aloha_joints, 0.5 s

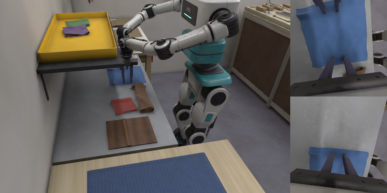R joints 61 49 -82 91 -109 77 -45, 468 -279 14, 0 0 -100, -100 4 0, 35. L joints 65 -10 -85 52 65 -82 -29, 473 -91 14, 0 0 -100, -100 4 0, 37. Torso joints 403. Base. Camera 657 1172 756, -19 -80 -56, -97 22 1
[1.134, -0.181, -1.487, 0.908, 1.136, -1.432, -0.508, 0.29, 1.073, 0.859, -1.429, 1.597, -1.905, 1.343, -0.779, 0.27, 0.403, 0.000, 0.000, 0.000]

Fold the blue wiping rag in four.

[1.130, -0.188, -1.490, 0.893, 1.133, -1.425, -0.515, 0.22, 1.069, 0.856, -1.432, 1.589, -1.909, 1.337, -0.781, 0.22, 0.403, 0.000, 0.000, 0.000]
